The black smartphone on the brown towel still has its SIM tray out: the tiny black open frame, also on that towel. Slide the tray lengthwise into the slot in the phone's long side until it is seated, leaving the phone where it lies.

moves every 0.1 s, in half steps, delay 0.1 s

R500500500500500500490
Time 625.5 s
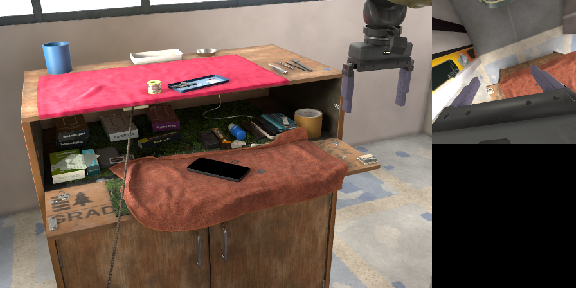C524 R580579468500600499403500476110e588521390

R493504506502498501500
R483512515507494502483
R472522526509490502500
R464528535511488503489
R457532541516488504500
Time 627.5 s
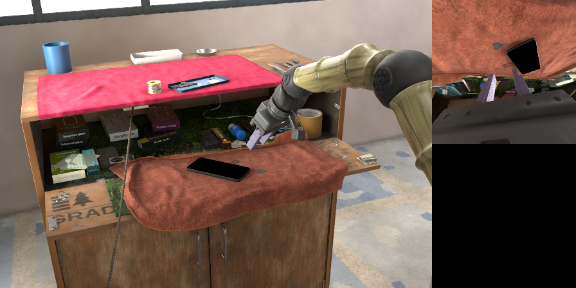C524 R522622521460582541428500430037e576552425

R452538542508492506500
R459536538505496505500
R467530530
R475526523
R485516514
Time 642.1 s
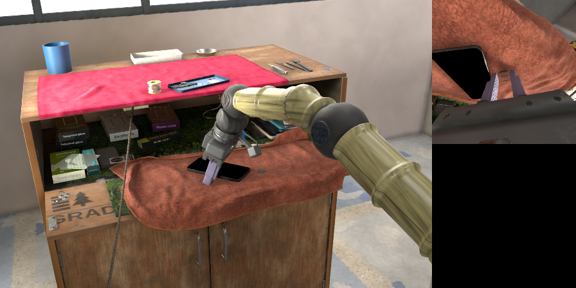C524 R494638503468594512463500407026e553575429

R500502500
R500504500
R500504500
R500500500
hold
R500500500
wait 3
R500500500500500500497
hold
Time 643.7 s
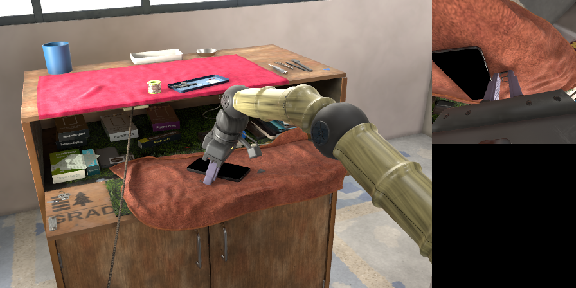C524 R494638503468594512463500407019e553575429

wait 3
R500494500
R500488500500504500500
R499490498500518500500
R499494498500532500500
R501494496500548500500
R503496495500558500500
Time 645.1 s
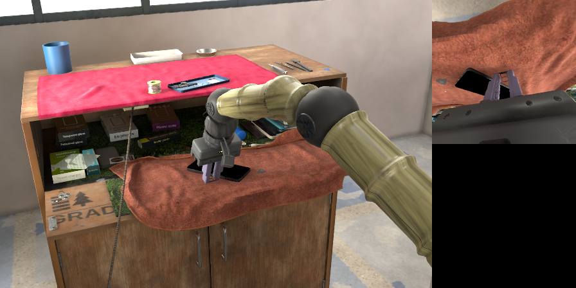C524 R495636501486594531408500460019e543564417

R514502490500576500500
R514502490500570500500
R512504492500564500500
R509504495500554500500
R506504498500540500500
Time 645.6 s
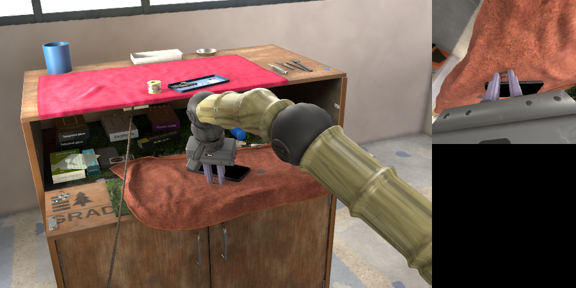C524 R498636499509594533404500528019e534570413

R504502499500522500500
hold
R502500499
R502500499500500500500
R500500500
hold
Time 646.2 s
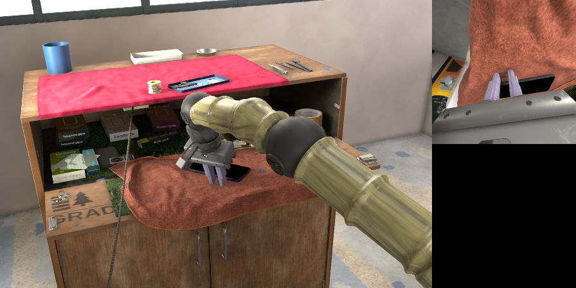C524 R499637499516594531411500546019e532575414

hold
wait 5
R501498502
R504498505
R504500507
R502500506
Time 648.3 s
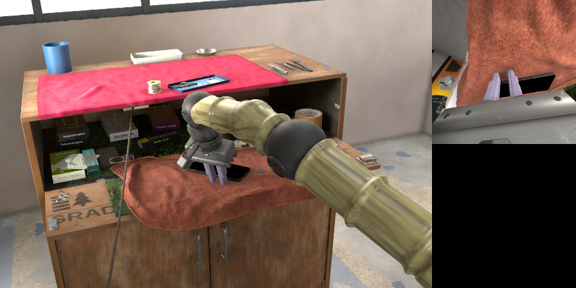C524 R500637500516594531411500545019e533576416

R502500501
R502500501
R502498501
R503498503
hold
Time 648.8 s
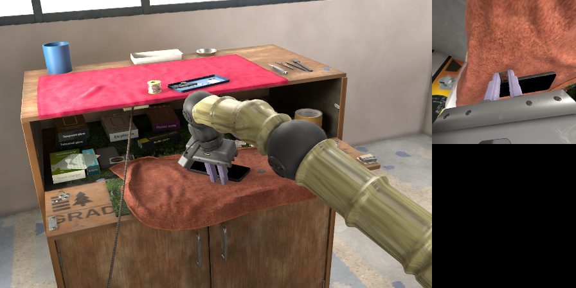C524 R500637501516594531411500545019e533577416

hold
R500500500502500499500
hold
hold
R500498500
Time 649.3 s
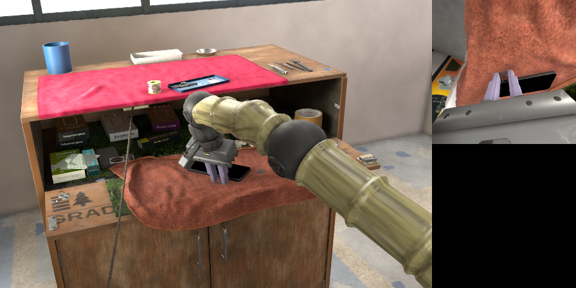C524 R501637501516594531411500545019e533577416

hold
hold
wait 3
R500498500500500500514
hold
hold
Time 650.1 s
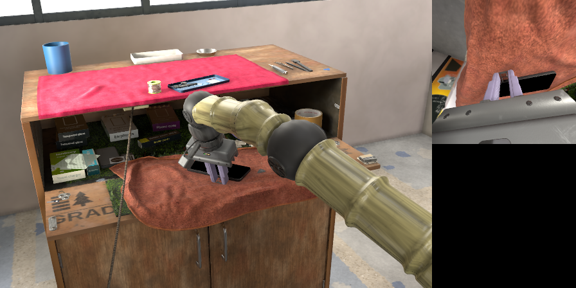C524 R501637501516594531411500545029e533577416

hold
R500500500500500500508
R500492500
R500484500500498500512
R501484502500486500500
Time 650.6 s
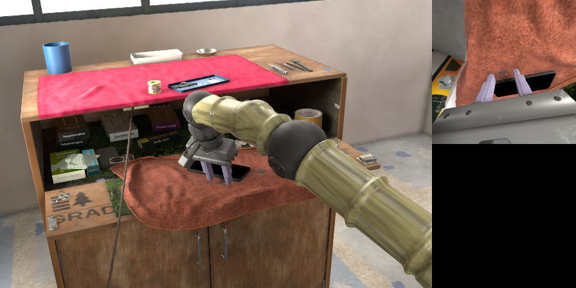C524 R500636501516594531411500545041e533577416

R502488506502470499513
R505490509502456501500
R506492513502446501512
R507494519502438501500
R508496521502432501513
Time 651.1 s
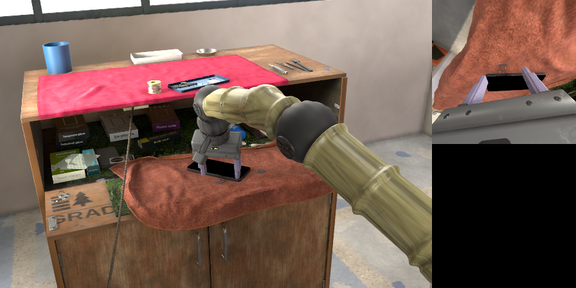C524 R501633503505593536401499515078e537567415

R510496520502430501500
R509498518503428503512
R507500519503426503500
R509502516503428503508
R508504514501434502500
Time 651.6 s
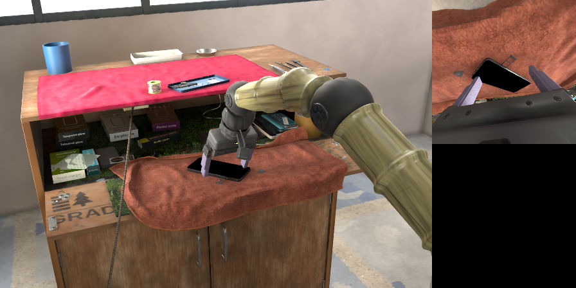C524 R503633509479592532413497450103e552562422

R506504513501440502500
R505504509501450502500
R506504507501460502500
R503502503501476502500
hold
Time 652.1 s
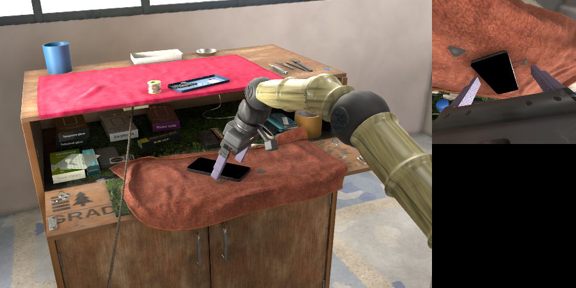C524 R505634512463591517450496414110e562571432

hold
hold
hold
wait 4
R502504499496500501500
R502508499494500502500
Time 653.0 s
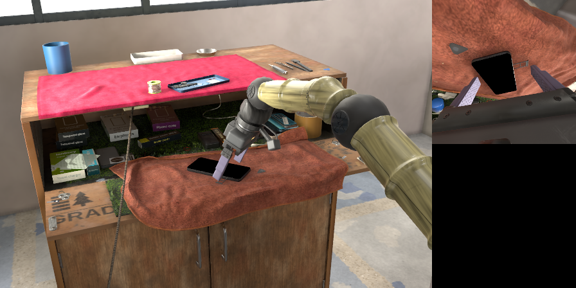C524 R505634512462591516453496412110e563572433

R500510500495500504500
R498506499497500503500
R499504496
R496504495502500499500
R499502496505500496500
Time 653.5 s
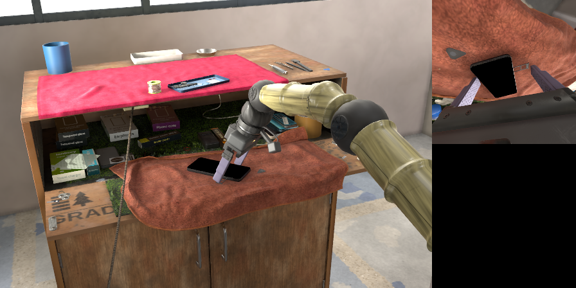C524 R505636512461591513453492412110e563575434

R499502498505500496500
R499502498505500496500
R499502498507500496500
R500502500
R501500502504500499495
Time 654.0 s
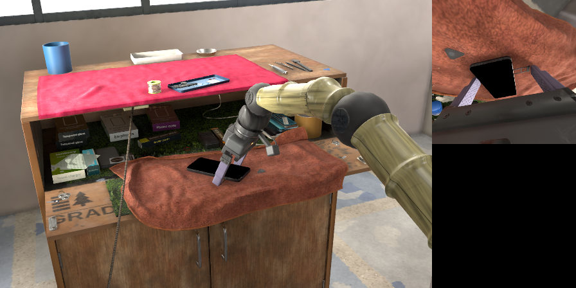C524 R505637511464591518453499412110e562571432

hold
R501498502500500500491
hold
R501500502
R502500501
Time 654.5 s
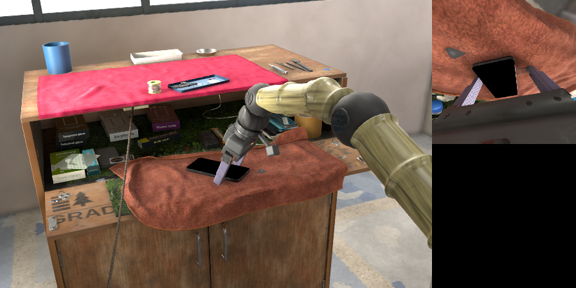C524 R505637512464591518453499412102e562571432

hold
hold
R500498500
hold
hold
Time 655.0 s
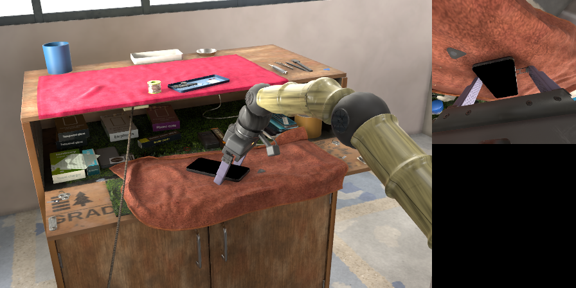C524 R505637512464591519453499412102e562571432

hold
R501500504500500500494
R504500507500500500488
R504500507
R504500505500500500494
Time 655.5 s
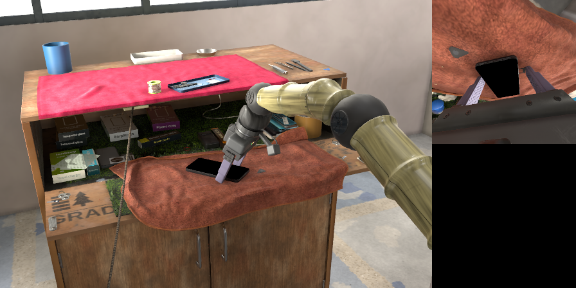C524 R506637513464591518453499412090e562572432

R504500505
R504500505500500500494
R504498505
hold
R501500502
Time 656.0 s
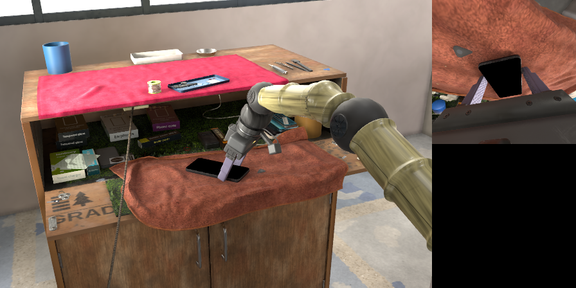C524 R506637514464591518453499412079e562574433

R501500502502500499495
hold
R501500502500500500494
hold
R502500501
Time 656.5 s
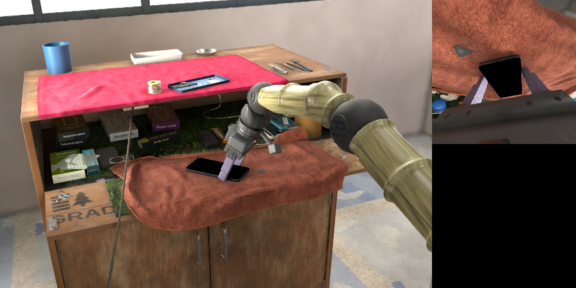C524 R507638514464591519453499412077e562574433

hold
R501500502500500500504
hold
hold
R500500500500502500515
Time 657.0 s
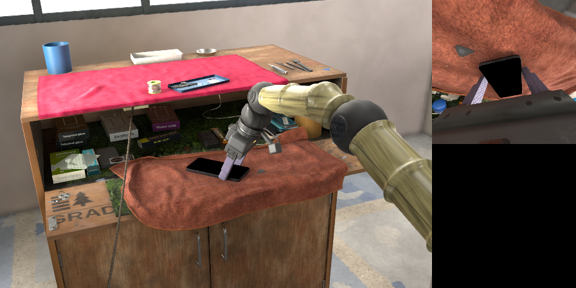C524 R507638515464591518453499412077e562575434

hold
hold
hold
R499496498500500500507
R501488498
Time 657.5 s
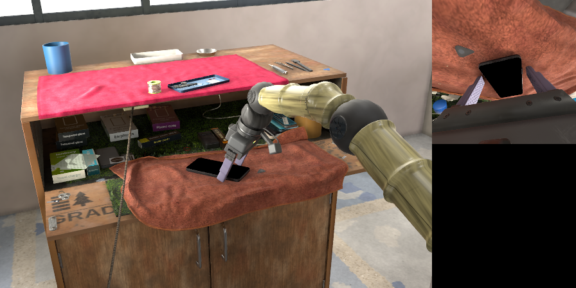C524 R507638515464591519452499412099e562575434

R503476495
R507464488
R512454476
R519448462
R524448452
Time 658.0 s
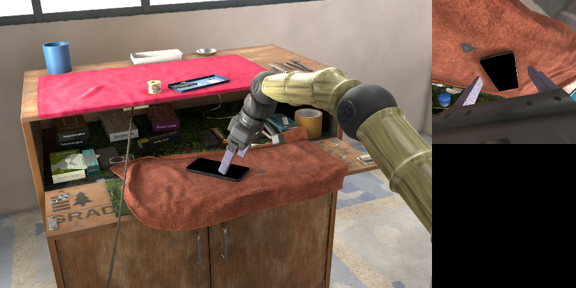C524 R509629511464591519452499412099e564567431

R524456452
R522466459
R514476469
R509484481
R504494491
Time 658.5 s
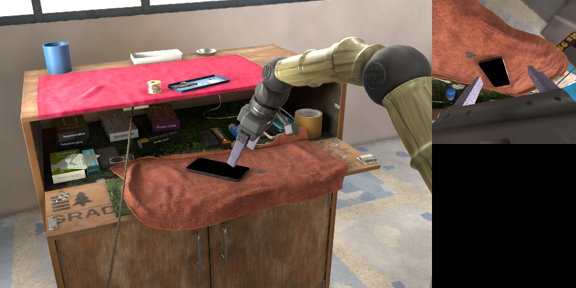C524 R514619500464591519452499412099e571549421

hold
hold
hold
hold
hold
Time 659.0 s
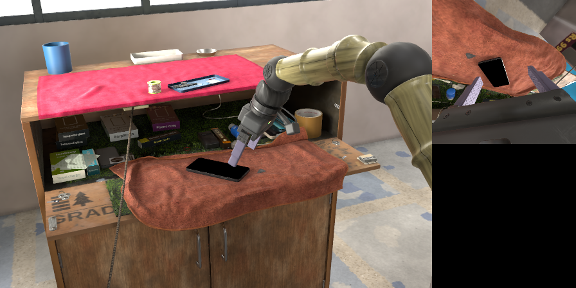C524 R514619499464591519452499412099e571548420

hold
hold
hold
hold
hold
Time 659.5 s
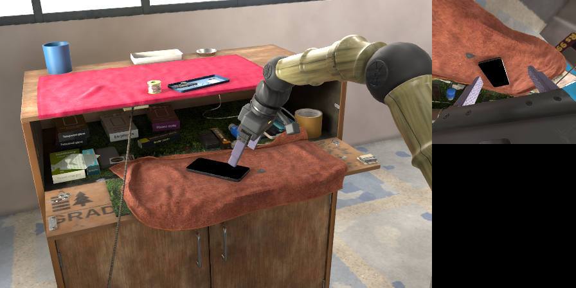C524 R514619499464591519452499412099e571548420

done
